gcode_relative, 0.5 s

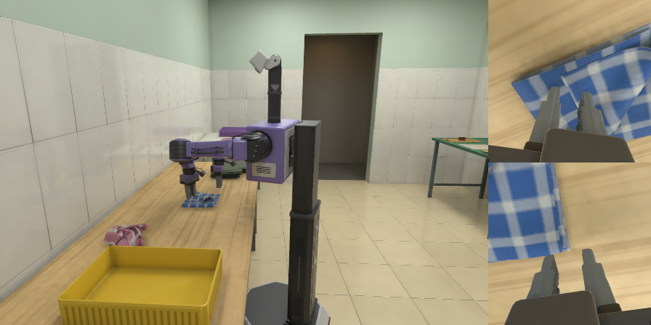R 415 -151 57, 0 0 -100, 30 -95 0, 29. L 491 40 49, -1 -4 -100, -30 -95 4, 22. Base. Camera -349 1407 616, 35 -90 -24, -93 -36 -1

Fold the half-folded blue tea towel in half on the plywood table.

T1 G91 G1 X-10.2 Y10.0 Z11.4
T2 G91 G1 X3.4 Y8.3 Z4.9 A-0.1 B0.0 C-19.4 S25.3
